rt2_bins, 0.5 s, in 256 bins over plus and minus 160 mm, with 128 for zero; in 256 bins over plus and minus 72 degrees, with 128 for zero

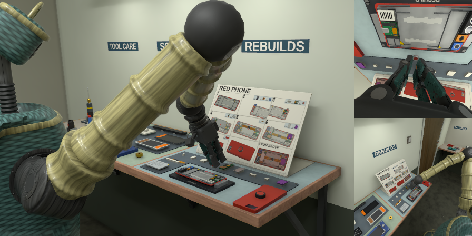R 640 -188 63, 42 -7 -91, 19 98 1, 13. Camera -222 -1063 494, 61 76 -23, 77 -63 -4

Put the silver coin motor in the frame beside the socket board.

0 112 85 124 128 128 128 234
